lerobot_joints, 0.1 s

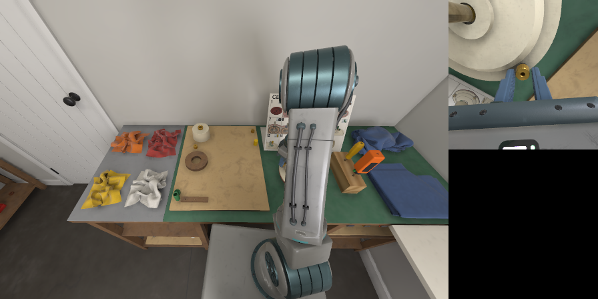R joints -17 28 -31 122 25 35 102, 473 -69 91, 0 -1 -100, -72 69 -1, 26. Torso joints 529. Base. Camera 0 158 716, 64 7 -77, 10 -99 0
{"j1.pos": -16.6, "j2.pos": 28.5, "j3.pos": -31.1, "j4.pos": 121.9, "j5.pos": 24.7, "j6.pos": 35.5, "j7.pos": 102.0, "grip.pos": 23, "t1.pos": 529.5, "forward.pos": 0.0, "left.pos": 0.0, "turn_left.pos": 0.0}

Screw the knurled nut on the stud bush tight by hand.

{"j1.pos": -12.4, "j2.pos": 27.5, "j3.pos": -25.9, "j4.pos": 121.7, "j5.pos": 20.3, "j6.pos": 34.8, "j7.pos": 85.5, "grip.pos": 23, "t1.pos": 529.5, "forward.pos": 0.1, "left.pos": 0.0, "turn_left.pos": 0.0}
